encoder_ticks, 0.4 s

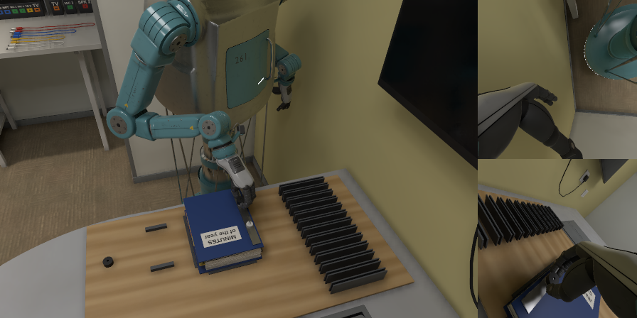R joints -23 17 -10 138 -11 -76 35, 308 -247 843, 0 0 -100, 96 -28 0, 21, tips 12 28 124, 24 63 124, 6 65 125. L joints -47 16 0 134 -4 -100 17, 15 319 785, -80 14 -59, -60 -29 75, 96, tips 15 12 123, 21 -106 124, 4 -106 125. Torso joints 354. Base. Camera 728 -795 1592, -47 59 -66, 77 63 2
1792,2236,1936,3617,1923,1179,2449,21,12,28,124,24,63,124,6,65,125,1510,2225,2050,3578,2005,906,2246,96,15,12,123,21,-106,124,4,-106,125,354,0,0,2048

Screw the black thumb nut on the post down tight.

1817,2605,1934,3558,2408,1442,2136,24,13,27,124,24,63,124,6,66,125,1511,2225,2051,3577,2006,906,2245,96,15,12,123,21,-106,124,4,-106,125,354,0,0,2048
